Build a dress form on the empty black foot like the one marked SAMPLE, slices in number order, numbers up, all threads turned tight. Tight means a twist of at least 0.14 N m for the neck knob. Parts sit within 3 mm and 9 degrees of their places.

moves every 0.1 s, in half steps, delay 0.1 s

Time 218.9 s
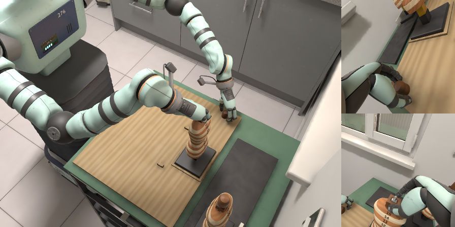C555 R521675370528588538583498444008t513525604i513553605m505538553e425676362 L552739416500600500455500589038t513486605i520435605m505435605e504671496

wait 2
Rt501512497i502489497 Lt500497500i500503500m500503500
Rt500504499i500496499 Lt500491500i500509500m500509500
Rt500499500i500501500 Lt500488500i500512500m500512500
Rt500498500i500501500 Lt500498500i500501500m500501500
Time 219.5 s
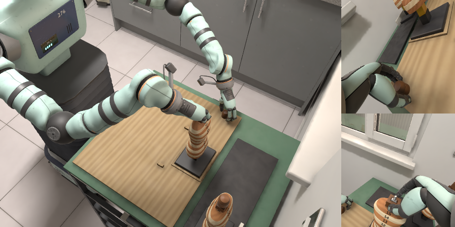C555 R521675370528588538583498444009t513525604i513553605m505538553e425676362 L552739416500600500455500589033t513484605i520438606m505438605e504671496

Rt500498500i500502500 Lt500492498i500504499m500503499
Rt500498500i500502500 Lt501487496i499506498m500505497
Rt500495500i500505500m500500501 Lt501483495i499510498m500509497
Rt500496500m500499505 Li499509498
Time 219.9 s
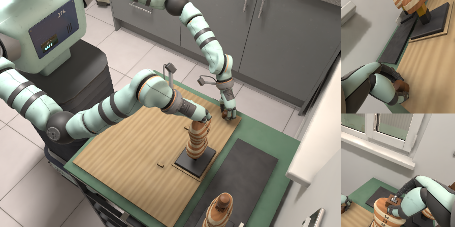C555 R521675370528588538583498444012t513522604i513556605m505538553e425676362 L552739416500600500455500589020t513476604i520443605m505444605e504671496

hold
Rm500500505
Ri500501500m500500505 L496494501
R491494494 L496486499e503490495
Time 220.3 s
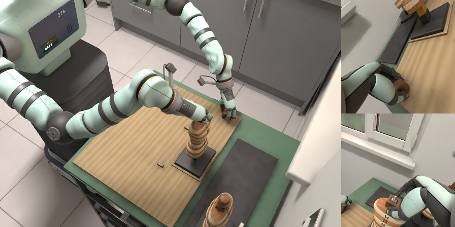C555 R521675370528588538583498444017t513519604i513560605m505537557e425676362 L552739416500600500455500589019t513476604i520444605m506445605e504671496

R485492484m500500502 L493472496
R474488471m500500501 L486452489
R462488462m500500501e479510483 L478434479500498500500
R452504460 L468420468
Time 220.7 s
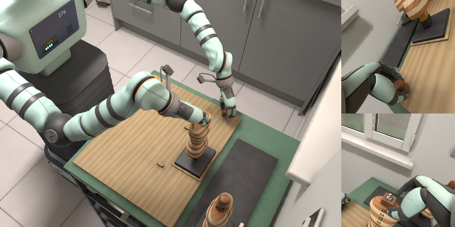C555 R518674367528588538583498444018t513518604i513561605m505537561e423677360 L551734415500600500455500589019t513476604i520444605m506445605e506667497

R446524461 L462412462500498500500
R445546464500498502500m500500501 L460410460500496500500
R448564467 L461410458
R450574470 L462412458500498502500
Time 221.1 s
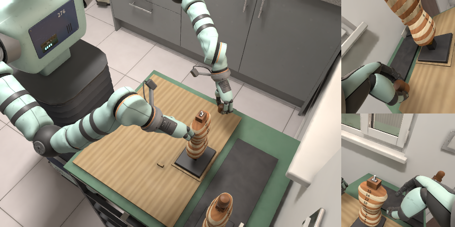C555 R507680358528588538583498444018t513518604i513561605m505537562e414684355 L544716407501600500453501588019t513476604i520444605m506445605e507657496

R449576472500500502500 L462412458500496502500
R449574474499498504500 L461410458500496500500
R449572474 L461410458e495450462
R451568472501500502500 L461410458500498500500e491448459
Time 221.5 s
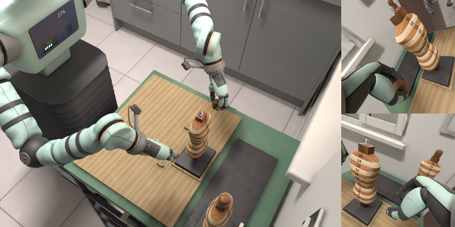C555 R496697352527589538583499445018t513518604i513561605m505537562e400696353 L536697397500600500450500587019t513476604i520444605m506445605e507647490

R456562475 L462410458500496500500
R469546484 L462412458
R479528491 L466418459500498500500
R491512496500500502500 L475432457500498500500
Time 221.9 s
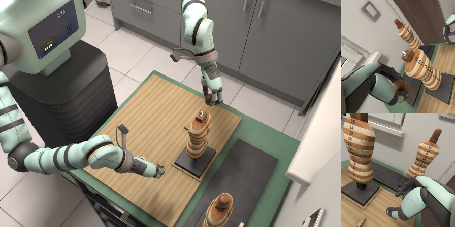C555 R487711346526589538583500445018t513518604i513561605m505537562e389703354 L528677388500600500449500586019t513476604i520444605m506445605e505635482

L485448459500498500500
R500496502 L493466468t502486496
L497480479
L498490491
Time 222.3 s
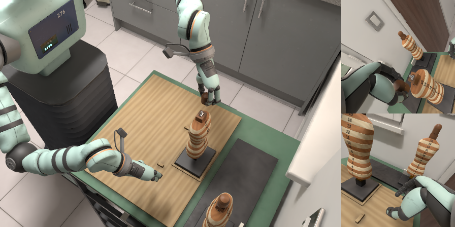C555 R486713345525589538583500445018t513518604i513561605m505537562e388703354 L524666378500600500448500585019t513476604i520444605m506445605e501630472

hold
hold
hold
hold
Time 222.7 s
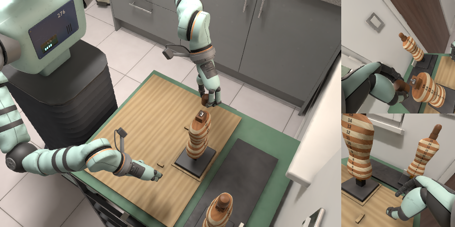C555 R486713345525589538583500445018t513518604i513561605m505537562e388703354 L524665377500600500448500585019t513476604i520444605m506445605e500630470

L499498504
R501496504 L501498504
hold
hold
hold
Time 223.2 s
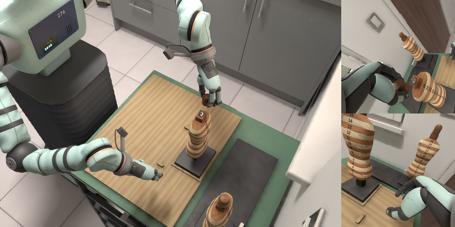C555 R486713346525589538583500445018t513518604i513561605m505537562e388703354 L525665377500600500448500585019t513476604i520444605m506445605e500630470

R496496499 L496498501 B500500501
R491496496 L493498494 B500500503
R486498491500502500500 L489496487500504500500 B500500507
R481498485500506500500 L484496482500506500500 B500500511
R475496484500506500500 L481496477500506500500 B500500514
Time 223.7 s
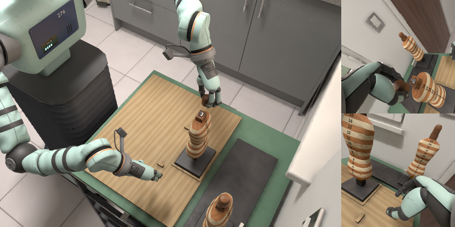C555 R486713345525589539584500445018t513518604i513561605m505537562e388704353 L524665377500600500448500585019t513476604i520444605m506445605e499630470

R472496481498506500500 L478496470500506500500 B500500517
R469496476500508500500e478506499 L477498468498506500500 B500500519
R465496473500508500500e475506500 L475498465498508500500 B500500520
R465498473500508500500 L474498463500508500500 B500500521
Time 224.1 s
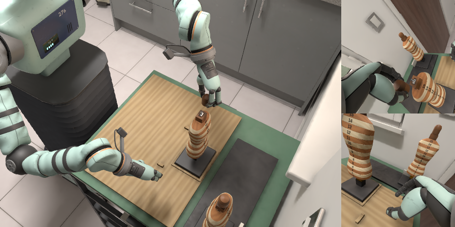C555 R486713345525589538583500445018t513518604i513561605m505537562e388705352 L524665377500600500447500585019t513476604i520444605m506445605e496631469

R465498475500508500500 L472498463500508500500m499505499 B500500521
R467498476500508500500 L473496465498508500500 B500500520
R468496478500508500500 L476496470499508498500 B500500519
R472496481500506502500 L479496475500506498500 B500500517
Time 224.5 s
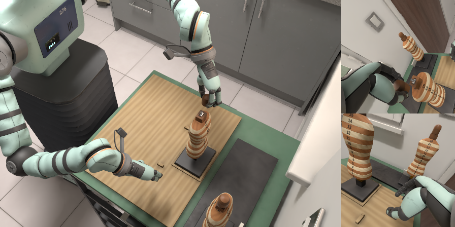C555 R486713345526589538583500445018t513518604i513561605m505537562e388705351 L524665377500600500448500585019t513476604i520444605m505445605e491632467

R477496484500504500500 L483496477500504500500 B500500514
R482496488500504500500 L485498484498504500500 B500500510
R489496493 L490498491 B500500507
R494496499 L494496499
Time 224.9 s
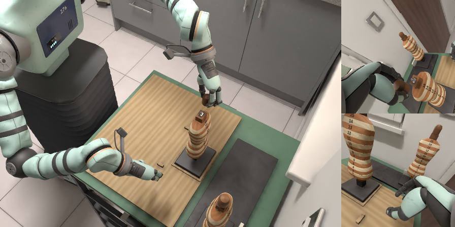C555 R486713346525589539584500445018t513518604i513561605m505537562e389705350 L524665377500600500447500585019t513476604i520444605m505445605e487632466

L498496501
hold
hold
hold
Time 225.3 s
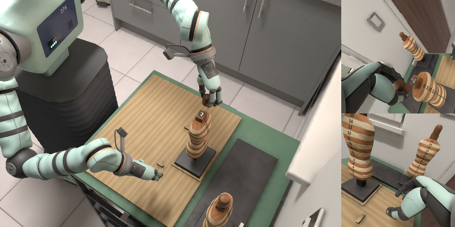C555 R486713346525589539584500445018t513518604i513561605m505537562e389705350 L525665377500600500447500585019t513476604i520444605m505445605e487632466

hold
L494498499
L490500491
L485502484
L484504480
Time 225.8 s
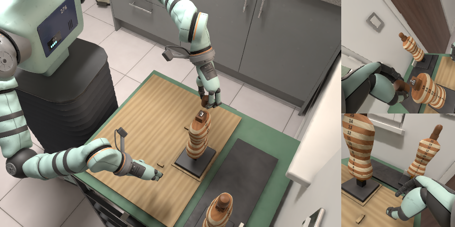C555 R486713346525589539584500445018t513518604i513561605m505537562e389705350 L524666376500600500447500585019t513476604i520444605m505445605e486632464

L485508484
L490508491
L494506499
L497506503
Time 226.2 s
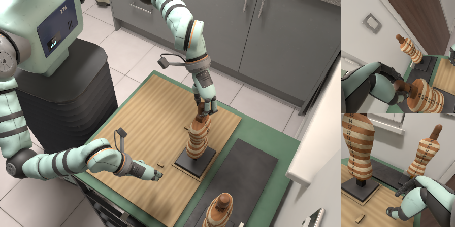C555 R486713346525589539584500445018t513518604i513561605m505537562e389705350 L521668371500600500447500585019t513476604i520444605m505445605e483634460

L497508503
L497508503
hold
L499500506
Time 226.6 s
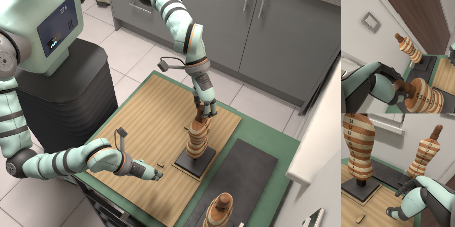C555 R486713346525589539584500445018t513518604i513561605m505537562e389705350 L521670371500600500447500585019t513476604i520444605m505445605e483635460

hold
hold
L497500503t501489497i499507498m500504498
Lt500496499i500502499m500501499
L497498503t500501500i500499500m500499500
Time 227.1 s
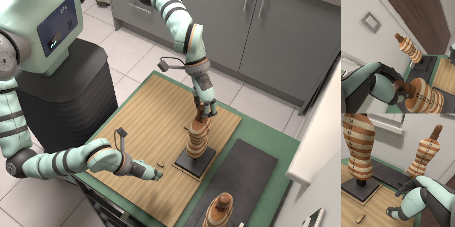C555 R486713346525589539584500445018t513518604i513561605m505537562e389705350 L521670371501600500447501585020t513477604i520444605m505445605e483635460

Lt500501500i500498500m500499500
Lt500502500i500498500m500498500
Lt500502500i500497500m500497500
Lt500506500i500495500m500494500
Lt500510500i500491500m500490500
hold
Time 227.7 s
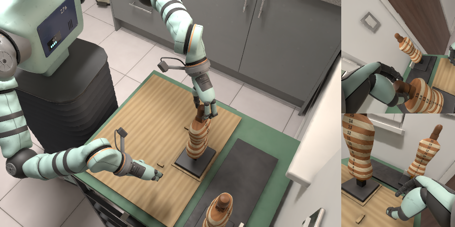C555 R486713346525589539584500445018t513518604i513561605m505537562e389705350 L521670371500600500447500585029t513481604i520439605m505440605e483635460

hold
Lm501497500
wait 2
L499498506
hold
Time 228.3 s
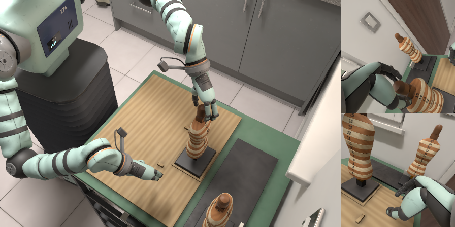C555 R486713346525589539584500445018t513518604i513561605m505537562e389705350 L521670371500600500447500585043t513488604i520433605m506432605e483635460

hold
L497496503
hold
L497498505
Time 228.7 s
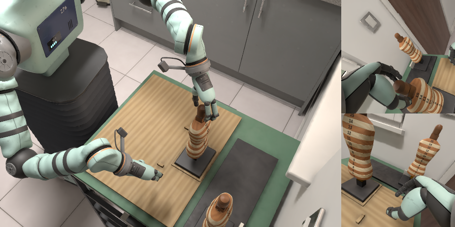C555 R486713346525589539584500445018t513518604i513561605m505537562e389705350 L521670371500600500447500585043t513488604i520433605m506432605e483635460

L497498505
hold
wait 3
L497496505
L496496507
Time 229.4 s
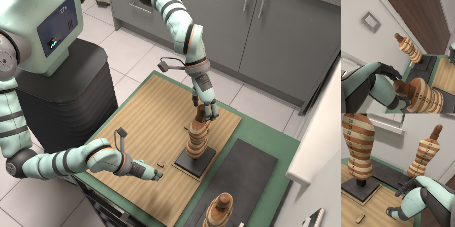C555 R486713346525589539584500445018t513518604i513561605m505537562e389705350 L521670371500600500447500585043t513488604i520433605m506432605e483635460

hold
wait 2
Rt500499500i500501500
Rt500493501i501508501m499500508
Rt500483501i502515501m498511528
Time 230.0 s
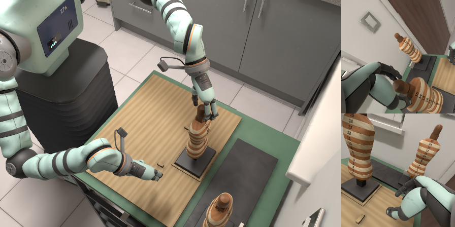C555 R486713346525589539584500445018t513518604i513561605m505537562e389705350 L521670372500600500447500585043t513488604i520433605m506432605e484635461

Rt500476500i505524500m499535541
Rt500477498i505521498m500546535
Ri505513498m501542517
Ri503505498m502526502
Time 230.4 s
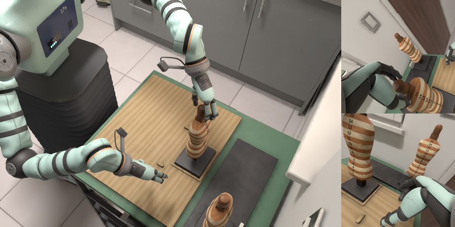C555 R486713346525589539584500445065t512496605i517584606m504563603e389705350 L521670372500600500447500585043t513488604i520433605m506432605e484635461

Rm501512499
hold
R501490504498498500500t500505501i501495500m500493500 L497492503t500506500i500495500m500495500
R504478507496496501500t500511501i501490500m500488500 L497482503i500494500
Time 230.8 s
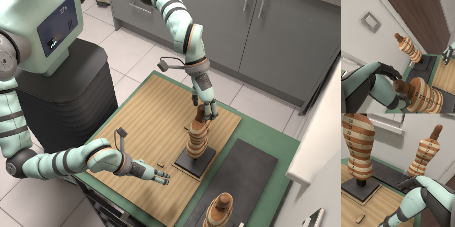C555 R486713346525589539584500445081t512490603i519586605m505589605e389705350 L521670372500600500447500585043t513488604i520433605m506432605e484635461

R510458511491492504500t500513501m500488500 L500470510498500501500
R517434514485486505500t500513500m500488500 L504462517495498505500
R524418520482482506500t500510500i500494499m500495500 L510464529489494510500
R528408523480480508500t500505500i500497500m500495500 L515474542482492516500
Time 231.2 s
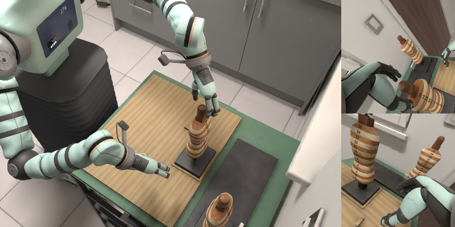C555 R489705347521592534587498451061t513502605i520576606m505576605e394700346 L522665373499600498446501584054t513494604i520427605m506427605e484633462

R528404523477478509500t500504500i500496500m500497500e569432479 L518486554479492522500
R528404523477478509500i499500500m500498500e569430487 L521494558476492523500
R528404523478478507500t500508500i500497500m500497500e567424493 L521496558476490525500
R526404522478480507500t500501500i500500499m500499500e564422499 L519496558476490525500
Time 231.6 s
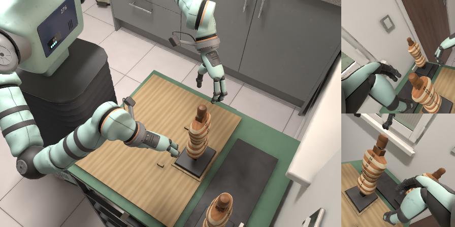C555 R495685351510597521594498466050t513509605i520572606m505571605e408685341 L525662382485597482441506580054t513494604i520427605m506427605e494635478

R524408522480480508500t501506500i500496500m500496500e561424504 L517502551476490525500
R522414521482482506500t500497500i500499500m501500500e557428509 L515510541476490525500
R519430517485484505500m500501500 L512518527476490525500e511538542
R513450513489488504500m500501500 L509526514476490523500
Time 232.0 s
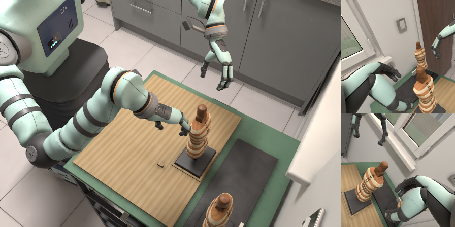C555 R500665355502600506598499481043t513513605i520569605m505568605e421668341 L529662392470588463433509574054t513494604i520427605m506427605e499641493

R504470507494494501500 L506530508476490523500
R500488502 L503532505474490525500
L503532505474490525500
R498496501500500500500 L503532505476490523500
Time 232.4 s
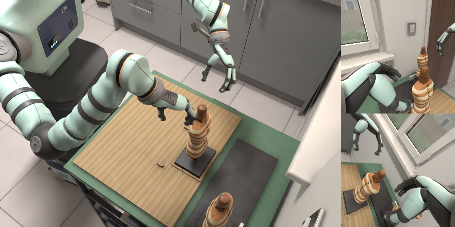C555 R502659356500600500599500487047t512510605i520569605m505569605e425662343 L531669394459572444426509566054t513494604i520427605m506427605e500651500

L503532505476490523500
L503532505474490523500
L503532503474490523500
L503532503476490523500
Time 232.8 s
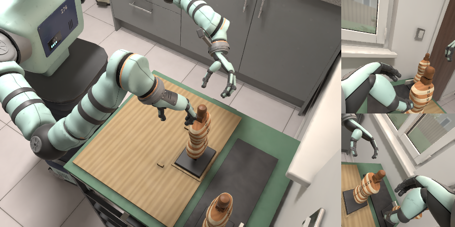C555 R503659356500600500599500487047t512509605i520569605m505569605e425661343 L532676394452552429419507559054t513494604i520427605m506427605e499664503

L501532504476490523500
L501530504477490521500
L501522502481492518500
L501514502487494513500
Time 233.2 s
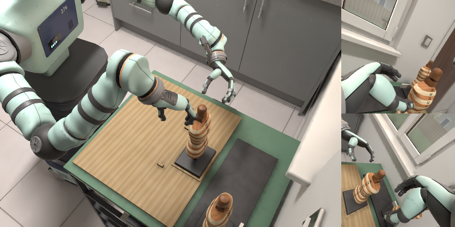C555 R503659356500600500599500487047t512509605i520569605m505569605e425662343 L533683394451530418415502552054t513494604i520427605m506427605e495677504

L500508502492496506500
hold
hold
hold
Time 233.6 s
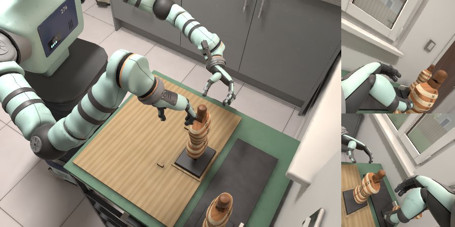C555 R503659356500600500599500487047t512509605i520569605m505569605e425662343 L534685394452521415413500549054t513494604i520427605m506427605e493682503

hold
hold
L496496499
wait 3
R501498504500496500500 L492498492t500505500i500495500m500495500
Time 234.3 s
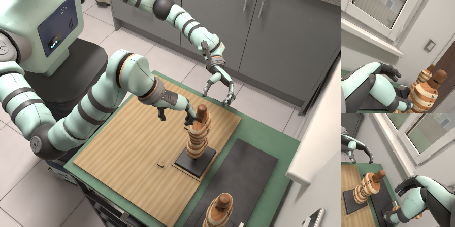C555 R503659356500600500599500487047t512509605i520569605m505569605e425662343 L534685394452521415413500549054t513494604i520427605m506427605e493682503

R504498507500488500500 L484500482t500511500i500490500m500489500
R510496511500478500500 L479504468t500513500i500487500m500487500
R513496513500472500500 L473508457
R515498516500468500500 L468508451
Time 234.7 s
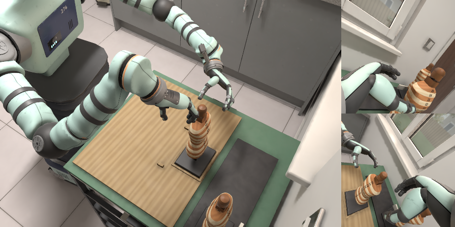C555 R504659358500600500600500497047t512509605i520569605m505569605e426662344 L531686389452521415413500549073t513503604i521418606m506418605e492682500

R517498516500464500500 L467508449
R518498519500464498500 L468508451500500500500e492498457
R518498519500464498500 L469506456e491496459
R516498518498464500500 L477504468e489500467
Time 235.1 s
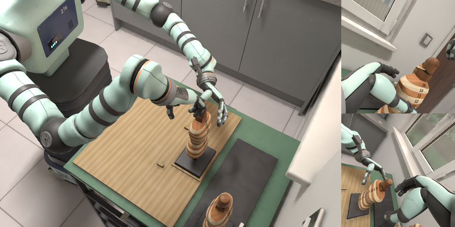C555 R508659361500600500597500523047t512509605i520569605m505569605e431661348 L525689378452521415413500550081t513508604i521413605m506414605e491682492

R516496518498464500500 L484502482e491500475
R518498519500464500500 L489498493e495500486
R518498519500464498500 Le498502491
R518498519500464498500
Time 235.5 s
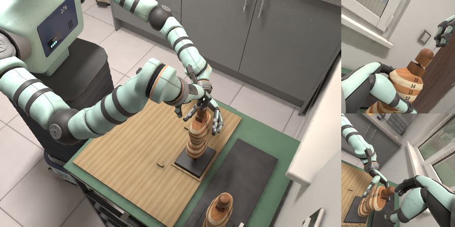C555 R513659364500600500587500550047t512509605i520569605m505569605e436658353 L521690372452521415413500549081t513508604i521413605m506414605e489681487

R518496519500464500500
R516496518498464500500 L498496501
R517496516498466500500
R515500516500468498500
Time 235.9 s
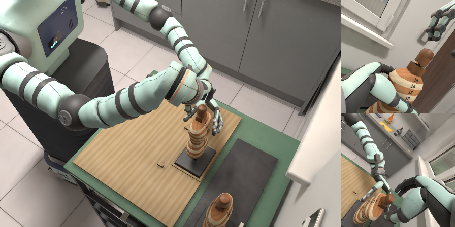C555 R518659368500600500569500572047t512509605i520569605m505569605e441652360 L522691372452521415413500549081t513508604i521413605m506414605e489681487

R513506515500472498500
R506516512498480500500
R500526508498490500500
R497532503498496500500
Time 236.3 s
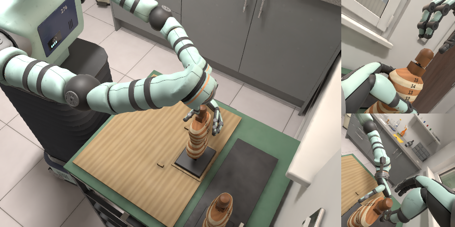C555 R521662371500600501552500585047t512509605i520569605m505569605e446643367 L522691372452521415413500549081t513508604i521413605m506414605e489682487

R495532503
R495524503
R495514503
R493504503
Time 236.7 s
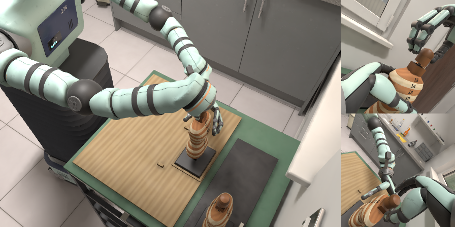C555 R522669371500600500551500586047t512509605i520569605m505569605e446648367 L522691372452521415413500549081t513508604i521413605m506414605e489682487

R493500503
hold
hold
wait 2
R493496504
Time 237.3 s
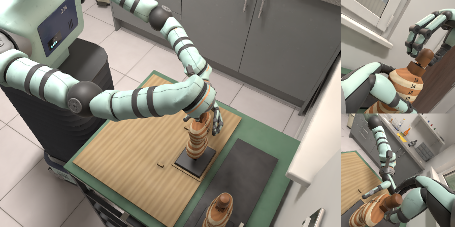C555 R521670371500600500551500586047t512509605i520569605m505569605e445650366 L522691372452521415413500549081t513508604i521413605m506414605e489682487

hold
hold
hold
R494496501t500506500i500494500m500494500 L498494501t500493500i499505500m500506500
R494496501500502500500t500511500i500489500m500489500 Lt500488500i499510500m500512500
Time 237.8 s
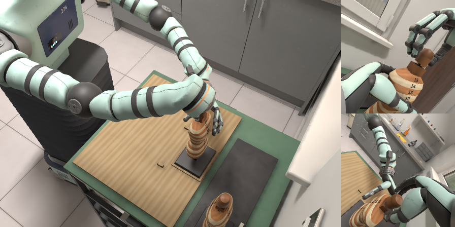C555 R521670371500600500551500586047t512509605i520569605m505569605e445650366 L522691372452521415413500549081t513508604i521413605m506414605e489682487

Rt500512500i500488500m500488500 L498496501t500488500i500511500m500513500
R493498503t500511500i500488500m500488500 Lt500489500i500510500m500512501
R493498503500502500500t500509500i500494500m500495500 Lt500495500i500511500m500507500
Rt500504500i500494500m500495500 Lt500494500i500504500m500505500
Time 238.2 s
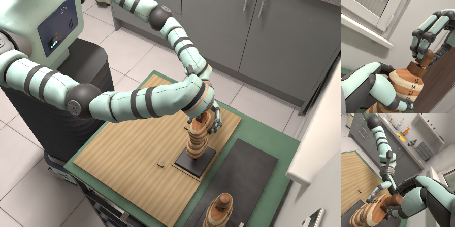C555 R521670371500600500552500586022t512521605i520556606m505556606e445651366 L522690372452521415413500549054t513494605i520426606m506428605e489682487

R495498503500502500500t501505498i500497499m500497498 Lt500499500i500504500m499500500
Rt502517494i499490497m500491496 Lt500494500m500503500
R496498501500502500500t504528488i498486494m499487493 Lt501481498i499509499m500509498
Lt502469493i499514498m500516496
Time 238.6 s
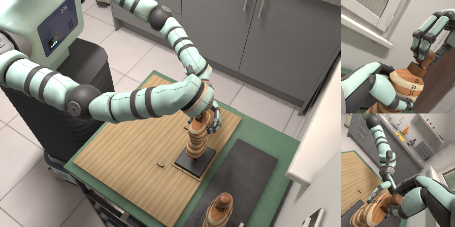C555 R521670371500600500553500585019t512523604i520554605m506554605e445652365 L522690372452521415413500549050t513493605i520431606m505429605e489682487

R495496503500502498500t504528488i497486494m499487494 Lt502466491i499516497m499517495
Rt504529487i497485494m500486494 Li499517497m499518495
R495496503500502500500 L497498503t501471493i499515497m499516496
Rt504528488 L498500501t500475495i499512498m500514497
